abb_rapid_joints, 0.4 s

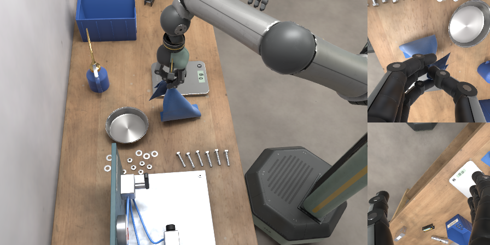R joints 136 -1 -106 80 -84 48 77, 483 50 1246, 0 0 -100, 0 100 0, 126, tips 0 -75 145, 23 74 147, 0 74 147, -23 74 147. L joints -38 134 28 87 -72 33 -30, 548 461 1118, 2 2 -100, 85 53 2, 0, tips 0 8 144, 23 2 144, 0 -8 149, -23 5 144. Torso joints 771. Camera 133 971 1924, 30 -44 -85, -77 -63 5
T_ROB_R: MoveAbsJ [136.0,-0.7,-105.7,80.4,-83.8,47.9,77.1], vmax, fine, tool0;
T_ROB_R: g_MoveTo 126.1;
T_ROB_R: Set_thumb [0.0,-75.3,145.1];
T_ROB_R: Set_index [23.0,73.6,146.7];
T_ROB_R: Set_middle [0.0,73.6,146.7];
T_ROB_R: Set_ring [-23.0,73.6,146.7];
T_ROB_L: MoveAbsJ [-37.6,134.4,27.7,87.2,-71.7,33.0,-29.8], vmax, fine, tool0;
T_ROB_L: g_MoveTo 0.0;
T_ROB_L: Set_thumb [0.0,7.9,144.1];
T_ROB_L: Set_index [23.0,2.4,143.9];
T_ROB_L: Set_middle [0.0,-8.2,148.8];
T_ROB_L: Set_ring [-23.0,5.1,143.8];
Set_torso [771.3];

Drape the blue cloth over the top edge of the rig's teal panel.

T_ROB_L: MoveAbsJ [-24.7,138.5,18.8,88.1,-74.7,41.3,-26.8], vmax, fine, tool0;
T_ROB_L: g_MoveTo 0.4;
T_ROB_L: Set_thumb [0.0,-1.8,139.1];
T_ROB_L: Set_index [23.0,1.9,143.7];
T_ROB_L: Set_middle [0.0,5.4,143.6];
T_ROB_L: Set_ring [-23.0,4.8,143.2];
